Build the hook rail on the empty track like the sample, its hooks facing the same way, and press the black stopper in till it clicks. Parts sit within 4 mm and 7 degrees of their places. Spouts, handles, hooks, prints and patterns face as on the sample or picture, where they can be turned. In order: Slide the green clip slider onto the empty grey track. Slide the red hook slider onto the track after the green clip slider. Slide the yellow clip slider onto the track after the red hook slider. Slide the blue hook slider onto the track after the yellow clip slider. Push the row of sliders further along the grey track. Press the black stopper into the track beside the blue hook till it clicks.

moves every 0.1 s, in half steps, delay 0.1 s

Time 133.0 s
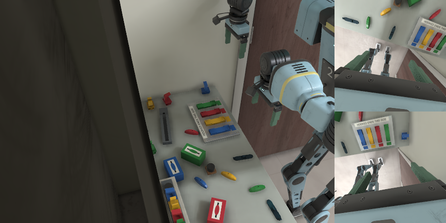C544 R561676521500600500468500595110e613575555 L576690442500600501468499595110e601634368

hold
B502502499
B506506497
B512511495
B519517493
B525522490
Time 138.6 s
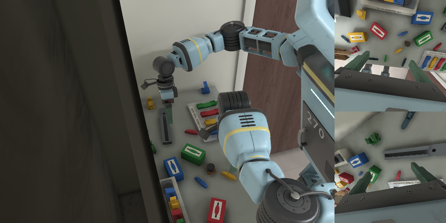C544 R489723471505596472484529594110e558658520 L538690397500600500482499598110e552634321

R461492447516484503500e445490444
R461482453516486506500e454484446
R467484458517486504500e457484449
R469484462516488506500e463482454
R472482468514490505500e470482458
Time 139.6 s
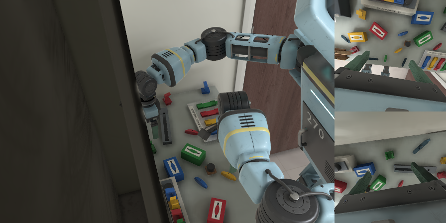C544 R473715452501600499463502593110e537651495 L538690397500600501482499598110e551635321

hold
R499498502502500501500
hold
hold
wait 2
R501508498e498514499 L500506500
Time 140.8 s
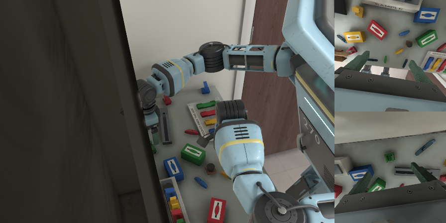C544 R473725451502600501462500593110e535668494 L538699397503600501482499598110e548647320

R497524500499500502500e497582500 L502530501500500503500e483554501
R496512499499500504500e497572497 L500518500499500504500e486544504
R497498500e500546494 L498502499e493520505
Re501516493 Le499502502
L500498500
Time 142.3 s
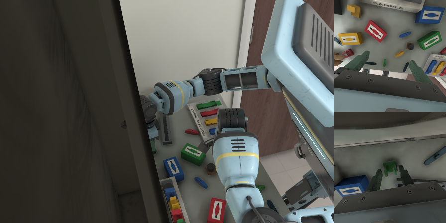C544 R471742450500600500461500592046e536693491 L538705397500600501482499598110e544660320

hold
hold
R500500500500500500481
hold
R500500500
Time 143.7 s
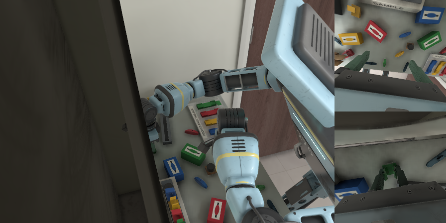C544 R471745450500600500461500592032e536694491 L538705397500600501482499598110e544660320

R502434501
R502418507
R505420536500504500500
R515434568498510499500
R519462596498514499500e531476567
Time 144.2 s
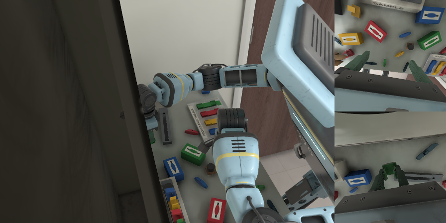C544 R471727453500600500463500593032e535688494 L538705397500600501482499598110e544660320

R522490609501516498500e542482571
R522502615501518498500e550488567
R522500615500518500500e551484563
R522500615500516500500
R522504612500516500500
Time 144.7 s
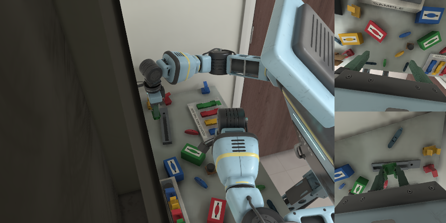C544 R477722482500600500478500597032e547682512 L538705397500600501482499598110e544660320

R520514602500516500500
R516530585500514500500
R511552555
R505568525503502500500
R502558507
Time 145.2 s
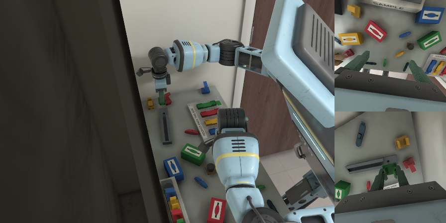C544 R482729507500600499490501599032e558680522 L538705397500600501482499598110e544660320

R500540500
R500520500
R500508500
hold
hold
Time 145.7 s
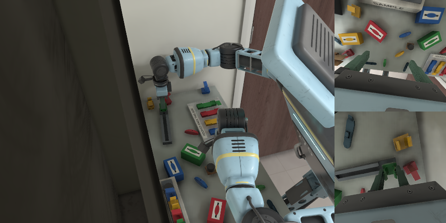C544 R483739508500600501490499599032e558683521 L538705397500600501482499598110e544660320

R501512496499502502500
R501522496497502503500
R501522498
R500512500499500502510
R500502497500500500505
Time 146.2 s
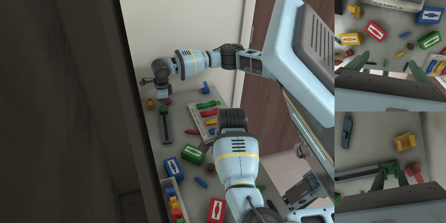C544 R483743508499600499491500600032e559684522 L538705397500600501482499598110e544660320

R501496496
R501494487
R501496477
R502498470
R503500466
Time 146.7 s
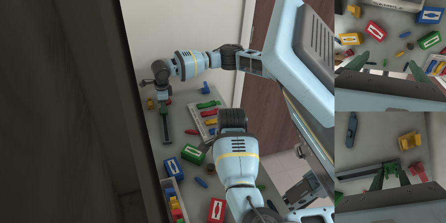C544 R483742504499600500491500600037e559685521 L538705397500600501482499598110e544660320

R506500460
R505500451e494502495
R506500441
R507500429
R509500423
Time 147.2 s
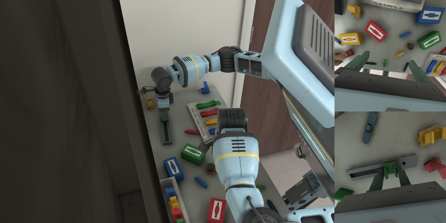C544 R484742490499600500491500600037e557686520 L538705397500600501482499598110e544660320

R507498422
R507500422
R508500427
R506500441
R504500459
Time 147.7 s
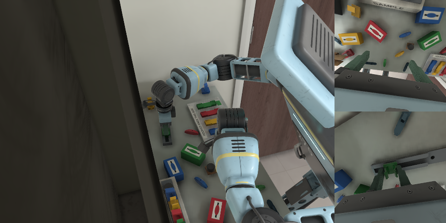C544 R486742469499600500491500600037e552691513 L538705397500600501482499598110e544660320

R503500476
R501500490
R500500497
hold
R500500500
hold
R500498500
R500482503
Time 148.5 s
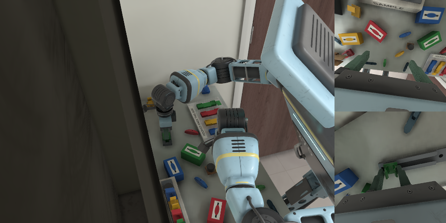C544 R487742465499600500491500600037e550693510 L538705397500600501482499598110e544660320

R500458506500502500500
R501434508500508500500
R501424514500518500504
R501448530498544499500e502474515
R500478548498568499504
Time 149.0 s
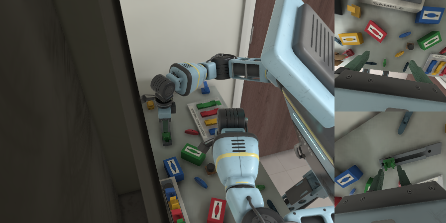C544 R487729467499600500498500600039e549689511 L538705397500600501482499598110e544660320

R501496554500578497500
R501502554500578497503
R499502552500578500500 L500500500
R501500554500580500500
R501500554498578499500
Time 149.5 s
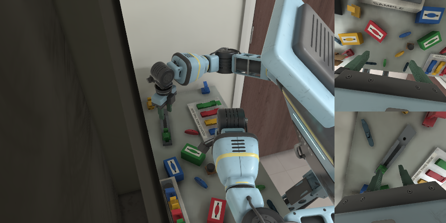C544 R487726481499600500564500577046e554686517 L538705397500600501482499598110e544660320

R501502554498578499505
R501502554501580498500
R501500554501580498500e515488516
R499498552500578500500
R501500554498578499504
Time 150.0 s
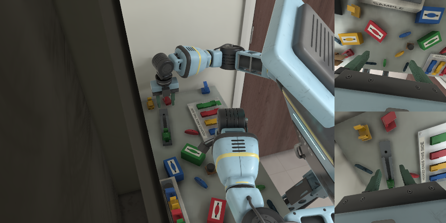C544 R487726495500600500599500512051e559684521 L538705397500600501482499598110e544660320

R501502554498578499500
R501500554500578500503
R501500554500580500500
R501502554500580500500
R501508551500578500500
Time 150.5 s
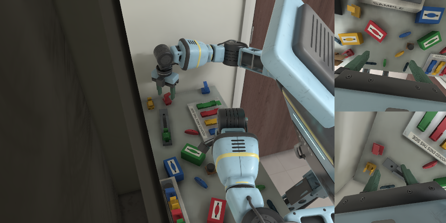C544 R488726510500600499581499441058e563683524 L538705397500600501482499598110e544660320

R500516545500570500507
R501526530500546500500
R498530514500520500500
R499522504
R500510500
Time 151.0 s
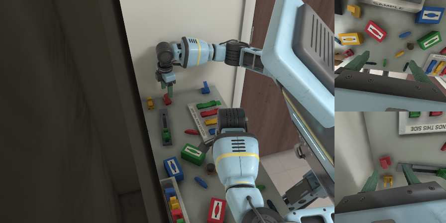C544 R488731520500600499541499409065e564684525 L538705397500600501482499598110e544660320

hold
hold
R500516500
R498534499e500504497
R498544499501498498500
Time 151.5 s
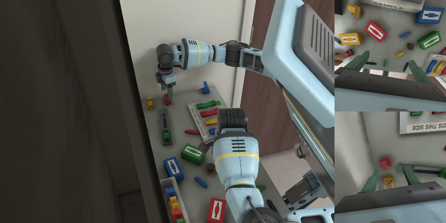C544 R488734520500600499541499409065e565684525 L538705397500600501482499598110e544660320

R500542500503498500497
R501538498
R498526499
R500514500
hold
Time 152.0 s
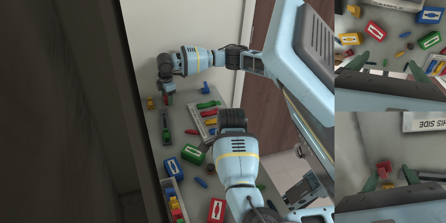C544 R488745520500600500542500409065e565688524 L538705397500600501482499598110e544660320

hold
R500500500500500500460
R500498500500500500460
R500498500500500500463
hold
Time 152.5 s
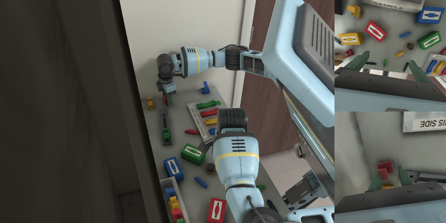C544 R488745520500600500542500409026e565687524 L538705397500600501482499598110e544660320

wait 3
R500500500500500500495
R500500500500500500504
hold
hold
R500482500
R500460500
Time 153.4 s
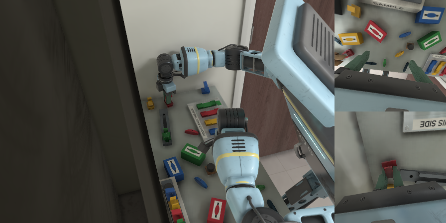C544 R488745520500600500542500409016e565687524 L538705397500600501482499598110e544660320

R500432500
R500416497500496500500
R498424493500478500500
R496446489500458500500
R496470486500440500500
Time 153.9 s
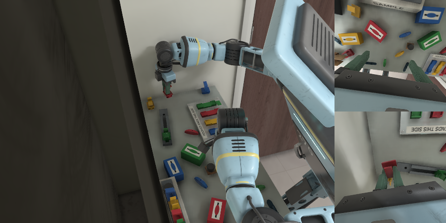C544 R487727520500600500548501412016e564682525 L538705397500600501482499598110e544660320

R498484487500430500500
R498494490500426500500
R497496492500426500500
R495498490500426500500
R496498489500424500500
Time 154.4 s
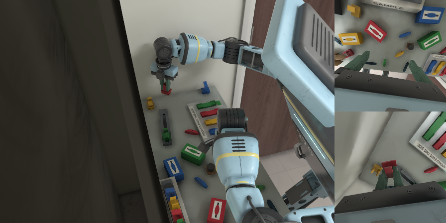C544 R487722516500600500591500459016e562680525 L538705397500600501482499598110e544660320

R496498489500424500500
R498498490502426501500e496492502
R498500490503426500500e494492500
R496500489500424500500e496496499
R496500486500424500500
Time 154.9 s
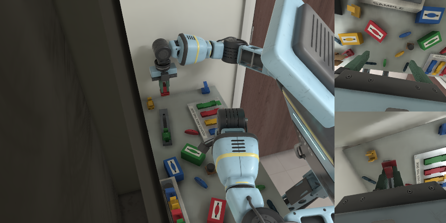C544 R486722514500600501596500529016e561679525 L538705397500600501482499598110e544660320

R496502489500426500500
R498502490500426500500
R498504490500424500500
R498504490502424501500
R498506490502426501500
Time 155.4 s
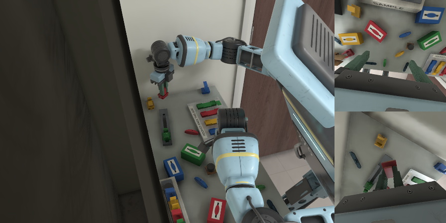C544 R485723511500600500553500585016e560679524 L538705397500600501482499598110e544660320

R496510489500426500500
R495518488500430500500
R495542490500454500500
R498564493500480500500
R498560496500494500500
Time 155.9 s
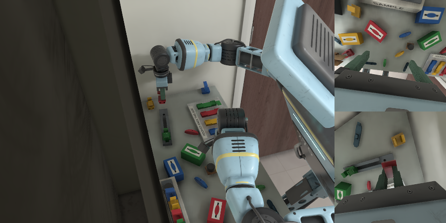C544 R484728508500600500493500600016e559681523 L538705397500600501482499598110e544660320

R498540499
R500522500
hold
hold
hold
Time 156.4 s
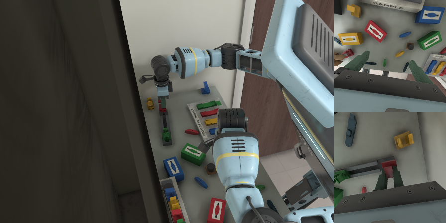C544 R484738507500600500491500600016e559684522 L538705397500600501482499598110e544660320

R507518495503498500500e503498503
R509532492
R505528494
R501514498500500500510
R501504498500500500504
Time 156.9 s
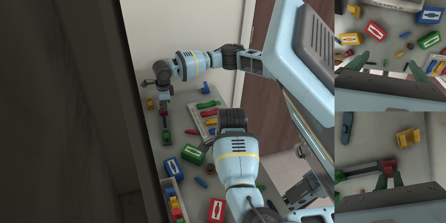C544 R485743506500600501490499599016e560685522 L538705397500600501482499598110e544660320

R501496496
R501492487
R501496477
R502500470
R503500466
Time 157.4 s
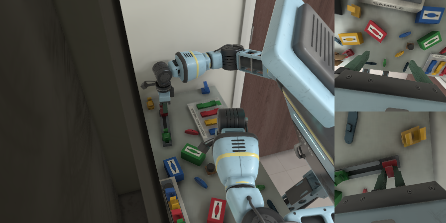C544 R485742502500600501490499599020e560685522 L538705397500600501482499598110e544660320

R504500459
R505502451
R506500441
R507500434
R507500434
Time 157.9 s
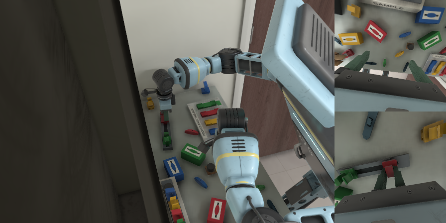C544 R487742489500600501490499599020e558688519 L538705397500600501482499598110e544660320

R507500437
R505500449
R504502461
R503502479
R501500490
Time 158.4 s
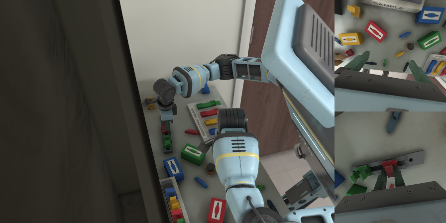C544 R488743475500600501490499599020e554692514 L538705397500600501482499598110e544660320

hold
R500500500
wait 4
R502500501
hold
hold
hold
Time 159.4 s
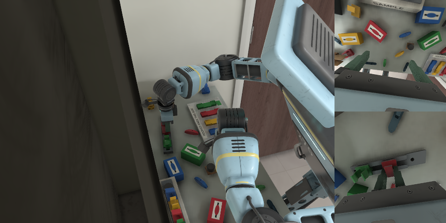C544 R488743474500600501490499599020e554692514 L538705397500600501482499598110e544660320

R498502499500502500500
R497504495
R498502487
R499500483
R501500480
R503500479
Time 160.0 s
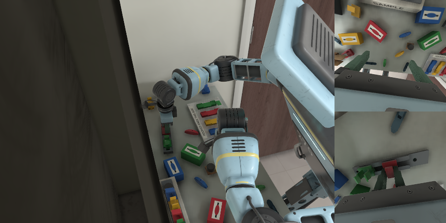C544 R488743472500600501491499600020e552693512 L538705397500600501482499598110e544660320

R501500480
R501500480
R501500480
R502500483e494498495
R502500486
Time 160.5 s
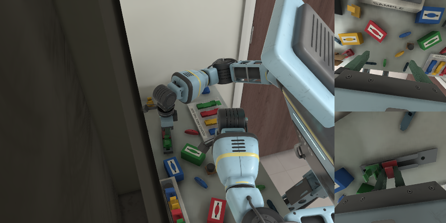C544 R488743466500600501491499600020e551695510 L538705397500600501482499598110e544660320

R502500491
R501502496
hold
hold
R500482503
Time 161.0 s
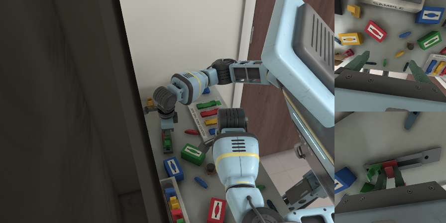C544 R488743464500600501491499600020e550694509 L538705397500600501482499598110e544660320

R499460504
R496432507500504500500
R494418516500514500506
R482442548498538499500
R468478579498564499507
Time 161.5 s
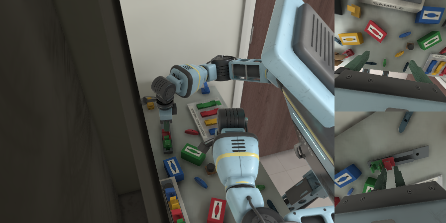C544 R488730466500600501496499600026e549690511 L538705397500600501482499598110e544660320

R461498593500574500500
R458500596500576500508
R460500595499576502500
R461500593499576502507
R462500595500576500500e487482497
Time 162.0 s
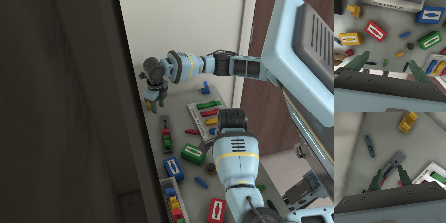C544 R478727491500600500559500581041e550687513 L538705397500600501482499598110e544660320

R461500593502574501508
R465508583502568501500
R472518563500556500509
R483526538502532501500
R491528516502512501500
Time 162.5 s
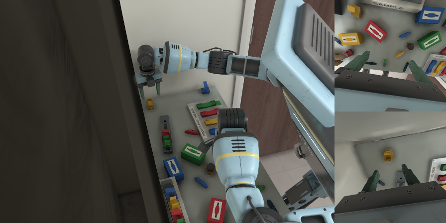C544 R469729514501600499596500527065e545683510 L538705397500600501482499598110e544660320

R496522505
hold
R500502500
hold
hold
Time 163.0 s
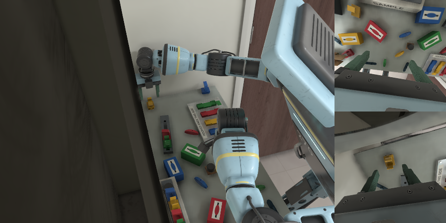C544 R468733516500600500598500522065e544684509 L538705397500600501482499598110e544660320

hold
R500516497500500500486
R498532496500500500473
R498540496500502500500
R500540497500502500493
R501534498
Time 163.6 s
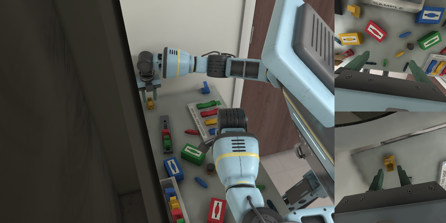C544 R467739516500600500598500522038e544686508 L538705397500600501482499598110e544660320

R500524500
R498514499
hold
hold
R500498500500500500479
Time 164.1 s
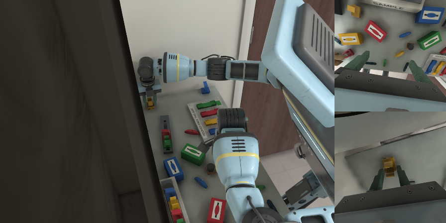C544 R467744515500600500598500521036e544688506 L538705397500600501482499598110e544660320

hold
R500498500
hold
hold
hold
R500480500
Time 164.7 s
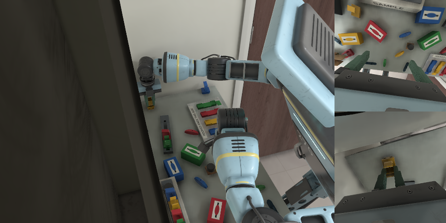C544 R467744515500600500598500521020e544688506 L538705397500600501482499598110e544660320

R500458500
R503428497
R509410489
R529424464500506500500e522484533
R548452436500510500500
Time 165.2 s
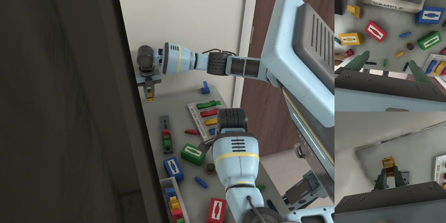C544 R469727513499600500598501521020e545684509 L538705397500600501482499598110e544660320

R561482421501514498500
R564504415498516499500
R552538428498512499500
R531566458
R513568479
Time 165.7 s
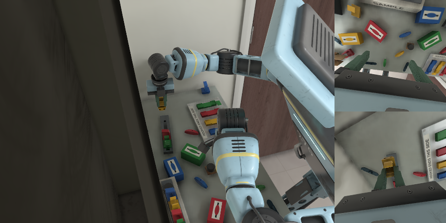C544 R483728494499600501600501510020e555688517 L538705397500600501482499598110e544660320

R504550493
R500528500
R500514500
hold
hold
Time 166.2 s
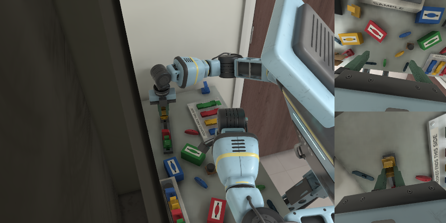C544 R484738492500600501600500510020e557693516 L538705397500600501482499598110e544660320

R501514498
R503526497500502500500
R501524498
R500514503501500498510
R499506513500500500509
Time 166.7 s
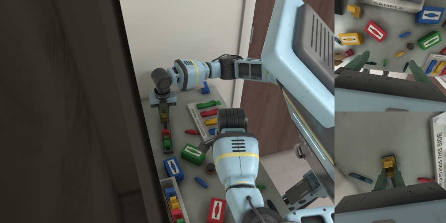C544 R484742492500600501600500509020e557694516 L538705397500600501482499598110e544660320

R499504526500500500500
R497498543
R496498550
R496500541
R497500524497500500481
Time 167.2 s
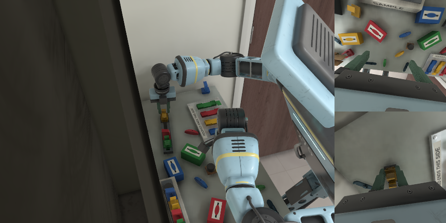C544 R484743501500600501600500509029e559692518 L538705397500600501482499598110e544660320

hold
R500500497
R502502483
R504500474
R504500469e497500497
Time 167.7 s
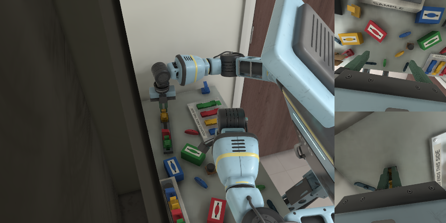C544 R484743501500600500600500509010e559692518 L538705397500600501482499598110e544660320

R502500467
R502500462
R504500456
R505500451
R505500451
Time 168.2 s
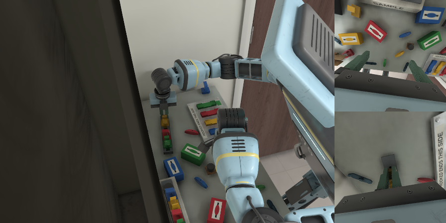C544 R485743491500600500600500509010e558694516 L538705397500600501482499598110e544660320

R503500457
R502500467
R503500479
R502500491
hold
